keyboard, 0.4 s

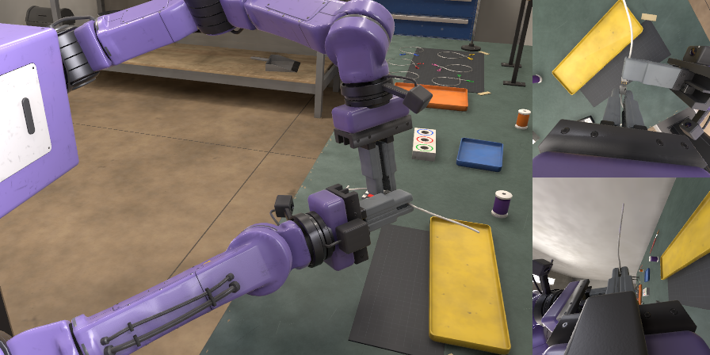R 180 381 650, 90 -13 43, 21 97 -13, 4. L 163 379 698, 20 97 -13, -90 13 -42, 10. Camera 1381, 0 47 88, 100 0 0

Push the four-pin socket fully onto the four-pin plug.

R> a2 f1 w7 x4 L> x10
